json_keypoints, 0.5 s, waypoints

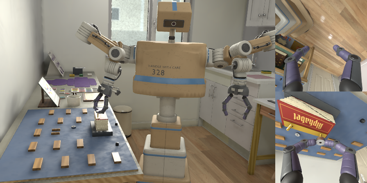R 364 -343 119, 21 -26 -94, 76 65 -1, 19, tips 0 -20 130, 0 16 131. L 344 317 150, 0 0 -100, 51 86 0, 68, tips 0 43 146, 0 -42 147. Base. Camera 1571 -21 518, -97 -10 -22, -11 99 3
{"right": {"points": [338.7, -311.1, 231.5, 349.1, -355.3, 118.8, 379.2, -329.9, 118.5], "thumb": [0.0, -20.1, 130.2], "index": [0.0, 16.0, 130.9]}, "left": {"points": [343.3, 316.7, 270.4, 365.9, 354.6, 150.5, 321.5, 278.8, 150.3], "thumb": [0.0, 42.6, 145.8], "index": [0.0, -41.9, 146.7]}, "base": [0.0, 0.0, 0.000]}

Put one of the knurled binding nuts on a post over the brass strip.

{"right": {"points": [341.1, -313.8, 222.1, 357.8, -353.1, 109.3, 376.1, -337.7, 109.1], "thumb": [0.0, -17.4, 129.1], "index": [0.0, 11.7, 129.0]}, "left": {"points": [343.2, 316.7, 270.4, 365.9, 354.8, 150.5, 321.4, 278.8, 150.3], "thumb": [0.0, 42.4, 145.8], "index": [0.0, -42.7, 146.7]}, "base": [-0.1, 0.0, 0.000]}
